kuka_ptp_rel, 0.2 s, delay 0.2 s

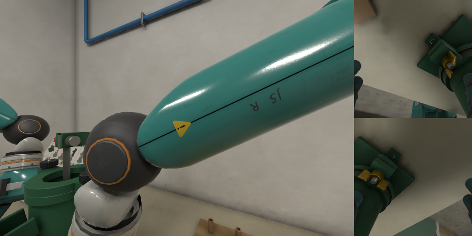R joints 106 8 -97 96 -90 47 66, 261 199 102, -9 29 -95, -73 -67 -14, 126, tips 0 -75 145, 12 74 146, -12 74 146. L joints 61 105 -84 114 -67 59 -46, 275 424 103, -17 -25 -95, 55 -83 13, 126, tips 0 75 146, 12 -74 146, -12 -74 147. Torso joints 478. Base. Head 25 0. Camera 190 38 355, 91 42 0, 42 -91 0

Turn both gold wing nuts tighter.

R: PTP_REL {A1 -0.79, A2 -0.33, A3 -0.70, A4 -0.54, A5 -0.69, A6 -0.49, A7 -0.13}
L: PTP_REL {A1 -0.84, A2 -0.63, A3 -0.39, A4 -0.30, A5 -0.53, A6 -1.14, A7 -0.12}
L: SET_thumb({thumb_x 0.0, thumb_y 0.2, thumb_z -1.0})
